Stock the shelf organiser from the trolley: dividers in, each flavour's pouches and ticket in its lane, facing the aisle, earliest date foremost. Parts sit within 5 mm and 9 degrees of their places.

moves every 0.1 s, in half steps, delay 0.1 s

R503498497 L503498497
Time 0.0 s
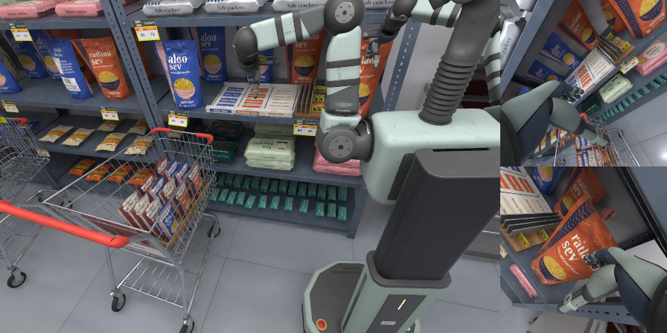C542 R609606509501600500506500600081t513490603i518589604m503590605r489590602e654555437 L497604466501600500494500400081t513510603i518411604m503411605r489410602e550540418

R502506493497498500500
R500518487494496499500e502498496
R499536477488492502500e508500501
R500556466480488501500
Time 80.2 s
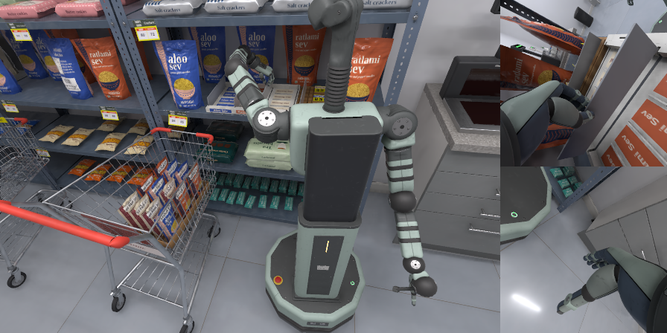C542 R641786367511597480537515592081t513490603i518589604m503590605r489590602e624698413 L510656585513596523405506532000t512468604i519456605m504457605r492463546e478605513

L499506496
L499504496
L499502493
hold
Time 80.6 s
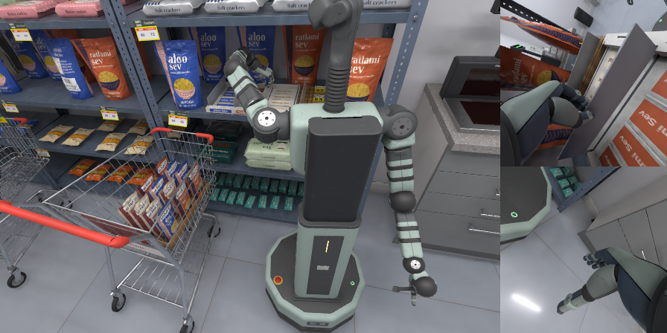C542 R641786367511597480537515592081t513490603i518589604m503590605r489590602e624698413 L509658585514596523405506532000t512468604i519456605m504457605r492463546e477604512

hold
hold
hold
L500500497498500501500t498490497
L500502497
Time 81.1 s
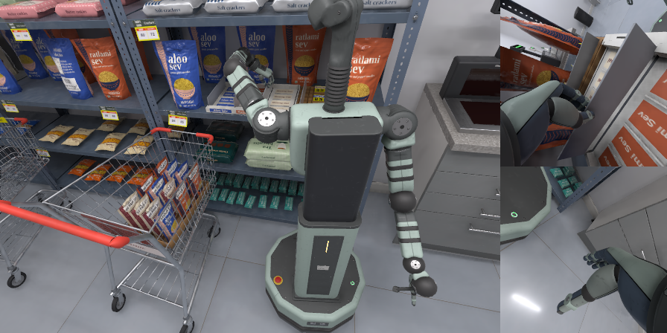C542 R641786367511597480537515592081t513490603i518589604m503590605r489590602e624698413 L509658584514596523405506532000t512468604i519456605m504457605r492463546e477604512

L502506499498500501500
L501512502497500500500
L501518502496500501500
L501520502
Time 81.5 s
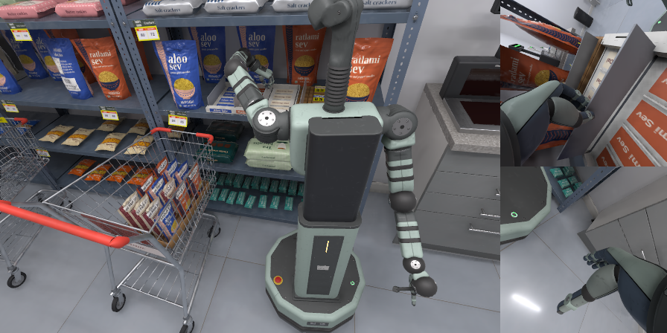C542 R641786367511597480537515592081t513490603i518589604m503590605r489590602e624698413 L509661585513597521405506532000t511468604i519456605m504457605r492463546e478607514

L502516499498500501500
L500508497
hold
hold
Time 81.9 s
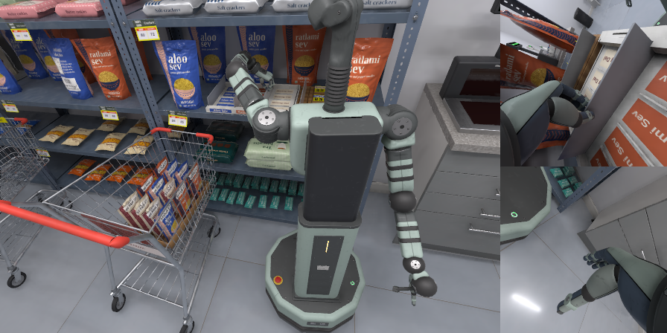C542 R641786367511597480537515592081t513490603i518589604m503590605r489590602e624698413 L510663585513597520405506532000t511468604i519456605m504457605r492463546e479608514

Lt500492497i500504498m501504498
Lt500497499i500501499m500502499
Lt500501500i500499500m499500500
Lm499499500
Lt500501500i500499500m500499500
Lt500501500i500499500m500499500
Lt500503500i500497500m500497500
Lt500505500i500494501m500493500r500501502
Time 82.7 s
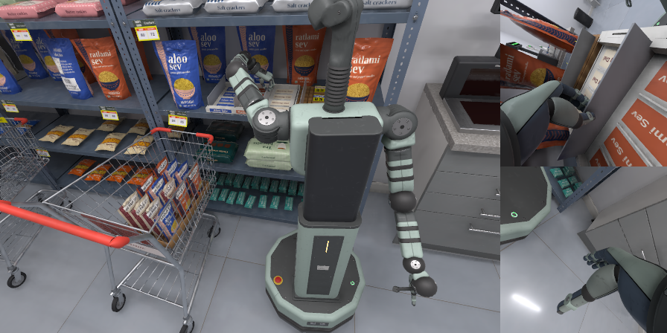C542 R641786367511597480537515592081t513490603i518589604m503590605r489590602e624698413 L509664585512597520405506532005t511471604i519453605m504454606r492463546e479608514

Lt501504500r500502505
Lt501501500m501495500r500502506
Lt502500500i501498500r500502506
Lr500501504
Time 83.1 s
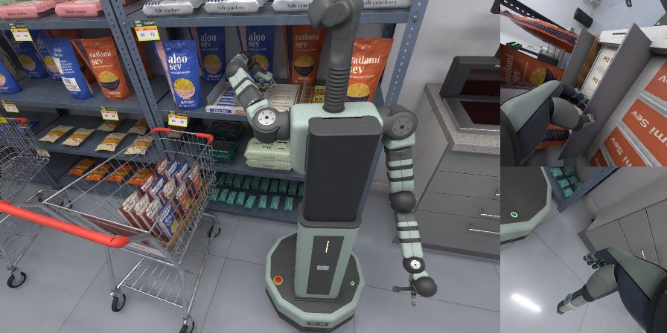C542 R641786367511597480537515592081t513490603i518589604m503590605r489590602e624698413 L509664585512597520405506532014t512474604i519448606m505448606r492466552e479608514

Lr500500503
L502492499
L502484499r500500501
L502468499
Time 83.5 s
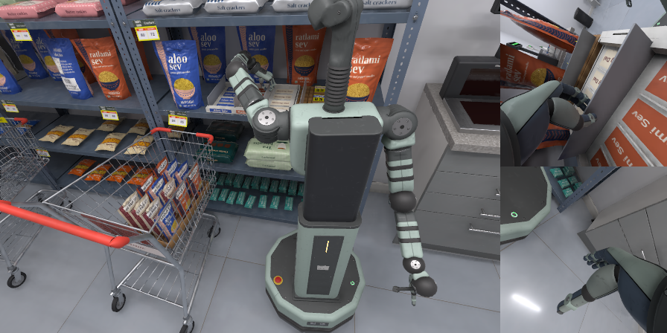C542 R641786367511597480537515592081t513490603i518589604m503590605r489590602e624698413 L510662585513597520405506532014t513474604i520448606m505448606r492466555e479608514

L500456497500498500500
L502450499502494499500
L501452502502490499500
L501462502502490499500
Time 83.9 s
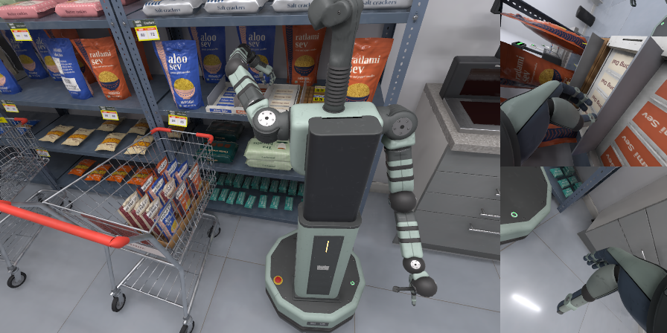C542 R641786367511597480537515592081t513490603i518589604m503590605r489590602e624698413 L510653585512597521404506528014t513474604i520447606m505448606r492466555e479604513

L501472502502492499500
hold
L502494499
hold
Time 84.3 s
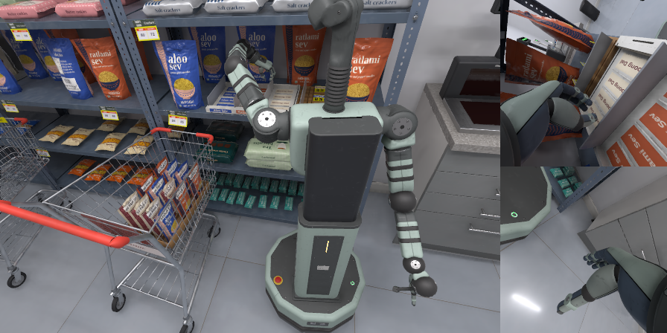C542 R641786367511597480537515592081t513490603i518589604m503590605r489590602e624698413 L510649586512597522403506524014t513474604i520447606m505448606r492466555e479602512

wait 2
L510498497498500501500
L525498492497500503500
L548496489495500504500
L568494485493500504500
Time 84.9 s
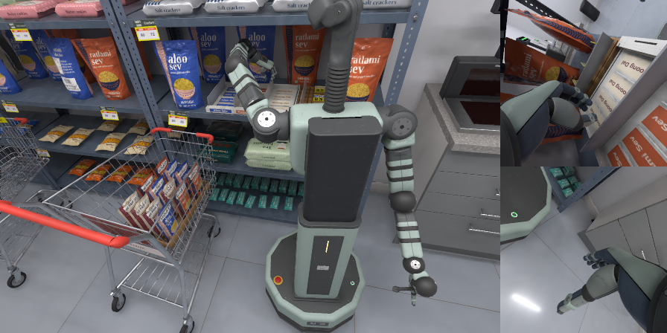C542 R641786367511597480537515592081t513490603i518589604m503590605r489590602e624698413 L513649585511597520403506524014t513474604i520447606m505448606r492466555e481600512

L587492480489500506500
L600492474488502507500
L607494466488502507500
L604496463488500507500
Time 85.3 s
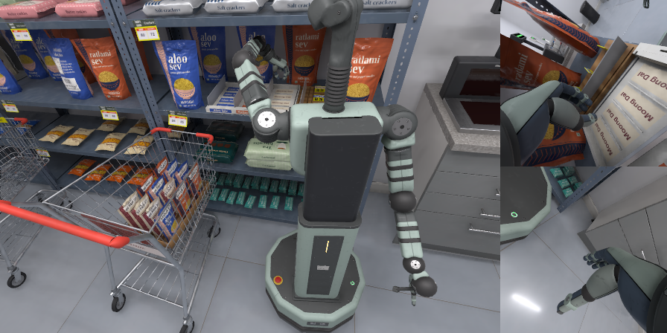C542 R641786367511597480537515592081t513490603i518589604m503590605r489590602e624698413 L533648581507599512403503525014t513474604i520447606m505448606r492466555e491596513

L593502462488500507500
L579508463491500505500
L558516470493500504500
L536518478
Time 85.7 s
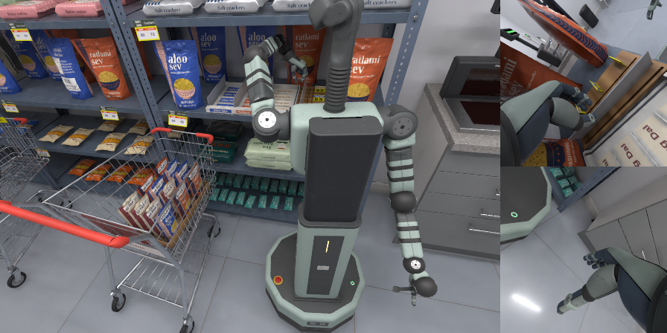C542 R641786367511597480537515592081t513490603i518589604m503590605r489590602e624698413 L552649574502600504403501525014t513474604i520447606m505448606r492466555e500594514

L517518486498500501500
L506512492
hold
L499502498
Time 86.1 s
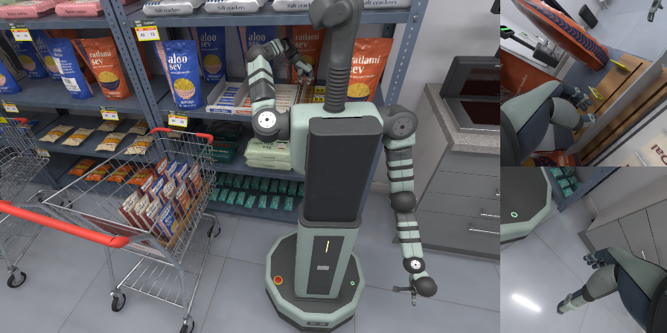C542 R641786367511597480537515592081t513490603i518589604m503590605r489590602e624698413 L556652571501600503403500524014t513474604i520447606m505448606r492466555e501594514

hold
hold
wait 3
L496498498
hold
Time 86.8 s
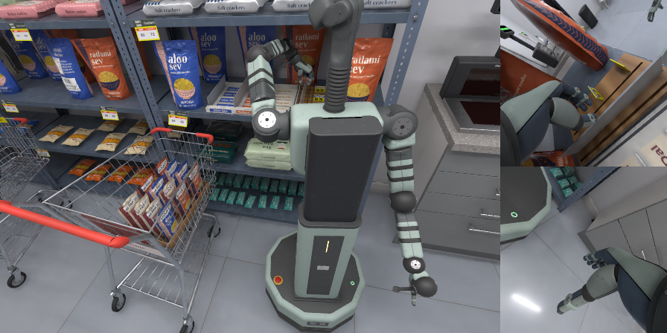C542 R641786367511597480537515592081t513490603i518589604m503590605r489590602e624698413 L555653571501600503403500524014t513474604i520447606m505448606r492466555e501594514

hold
hold
L499504498
L497508500
